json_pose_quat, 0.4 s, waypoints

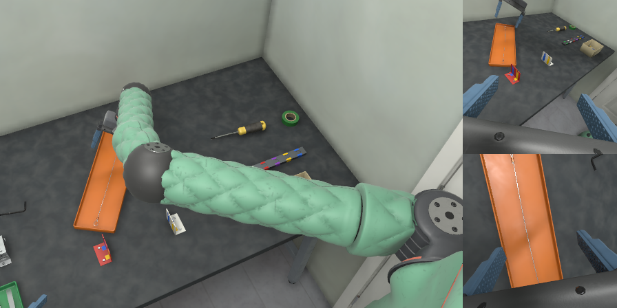R 890 -551 129, 33 32 -89, 91 15 39, 99. L 764 -10 284, -12 -89 -44, -99 13 1, 110. Camera 418 284 1357, 7 -60 -80, -97 -22 8
{"right": {"position": [0.890, -0.551, 0.129], "rotation": [0.031, 0.608, 0.758, 0.233], "gripper": 0.099}, "left": {"position": [0.764, -0.010, 0.284], "rotation": [0.401, 0.559, -0.637, 0.348], "gripper": 0.110}}

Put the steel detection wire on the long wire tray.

{"right": {"position": [0.887, -0.555, 0.157], "rotation": [0.031, 0.608, 0.758, 0.232], "gripper": 0.110}}
